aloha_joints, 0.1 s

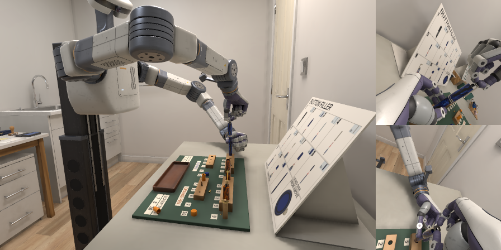R joints 97 25 -104 94 96 -42 6, 545 31 968, -7 2 -100, 47 88 -2, 3, tips 18 33 107, 18 58 108, 6 44 64, -10 42 57, -22 41 52. L joints 68 35 -114 71 36 50 124, 546 36 887, -39 -92 0, -92 39 0, 9, tips 15 -35 125, 24 -58 125, 6 -59 124, -10 -43 56, -22 -41 51. Torso joints 695. Base. Camera 570 -825 1121, -22 96 -18, 97 22 -3
[1.183, 0.617, -1.983, 1.242, 0.628, 0.875, 2.157, 0.09, 0.015, -0.035, 0.125, 0.024, -0.058, 0.125, 0.006, -0.059, 0.124, -0.010, -0.043, 0.056, -0.022, -0.041, 0.051, 1.686, 0.443, -1.819, 1.638, 1.672, -0.735, 0.112, 0.03, 0.018, 0.033, 0.107, 0.018, 0.058, 0.108, 0.006, 0.044, 0.064, -0.010, 0.042, 0.057, -0.022, 0.041, 0.052, 0.695, 0.000, 0.000, 0.000]

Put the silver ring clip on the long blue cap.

[1.183, 0.617, -1.983, 1.242, 0.628, 0.876, 2.157, 0.00, 0.018, -0.058, 0.116, 0.021, -0.045, 0.120, 0.005, -0.050, 0.120, -0.011, -0.042, 0.056, -0.021, -0.041, 0.052, 1.685, 0.445, -1.821, 1.643, 1.667, -0.732, 0.117, 0.00, 0.018, 0.036, 0.105, 0.019, 0.053, 0.106, 0.006, 0.044, 0.064, -0.010, 0.042, 0.057, -0.022, 0.042, 0.053, 0.695, 0.000, 0.000, 0.000]
